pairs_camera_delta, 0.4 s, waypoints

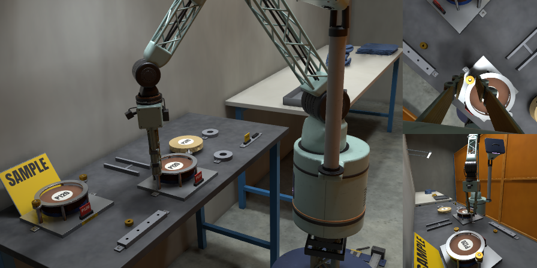R -160 113 1553, 7 93 36, -6 -36 93, 38. Base. Camera 1619, -6 -93 -36

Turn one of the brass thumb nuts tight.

position x=+0 y=+0 z=+0 rotation rx=+0.0 ry=-0.4 rz=-0.2 grip=-26 | base forward=+0 left=+0 turn_left=+0.0
